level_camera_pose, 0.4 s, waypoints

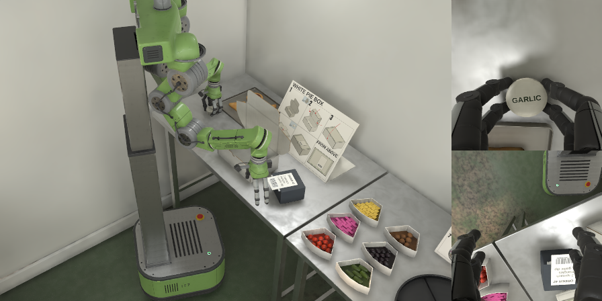R 116 1390 1377, 0 100 0, -22 0 98, 126, tips 18 -74 147, 18 74 147, -18 74 147, -18 -74 147. L -78 1544 2098, -8 99 -6, -60 0 80, 39, tips 18 28 147, 18 -28 147, -18 -26 147, -18 26 147. Base. Camera 1562, 0 66 76, 100 0 0
R529847594500600500478500598126t500500500i500500500m500500500r500500500 L480886775492599494440500580039t500500500i500500500m500500500r500500500 B500500500

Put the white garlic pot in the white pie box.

L480886775492599494440500580021t500494499i500508498m500507498r500493498
